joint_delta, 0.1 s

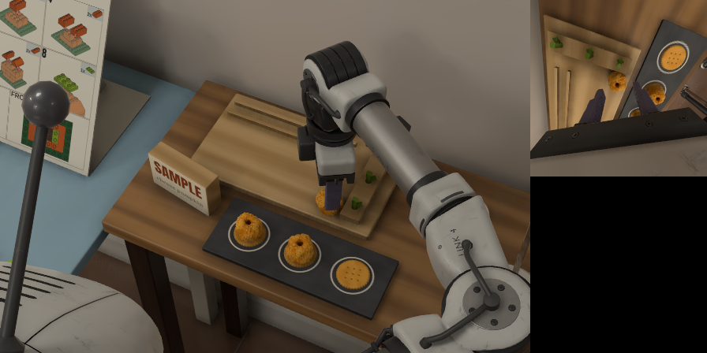R joints 38 100 -89 99 -80 90 -67, 746 109 848, 0 0 -100, -78 -62 0, 50. Torso joints 524. Camera 88 -256 1840, 50 36 -79, 56 -83 -3

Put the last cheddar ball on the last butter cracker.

R497501499493500500510500
